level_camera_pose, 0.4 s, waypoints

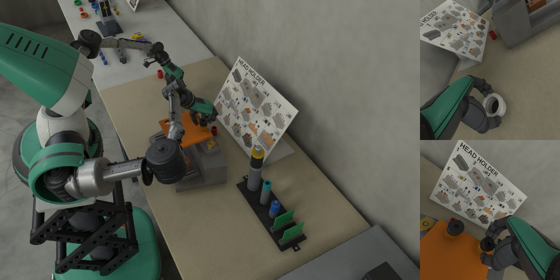R -33 942 960, 1 100 -1, 93 0 36, 36, tips 16 22 124, 25 73 125, 6 73 125, -10 42 57, -22 41 52. L -185 1132 1386, 0 100 0, -83 0 55, 50, tips 16 -15 124, 25 -79 126, 7 -80 125, -10 -43 56, -22 -42 51. Base. Camera 1168, 0 74 67, 100 1 0
R492736490501600499593500536036t500500500i500500500m500500500r500500500l500500500 L454783596500600500417500555050t500500500i500500500m500500500r500500500l500500500 B500500500

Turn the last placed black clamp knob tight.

R492735490501600500532499595038t499499500i499501500m501501500r500500507l501498507 L454783596500600500417500555035t503465490i498519497m500518495
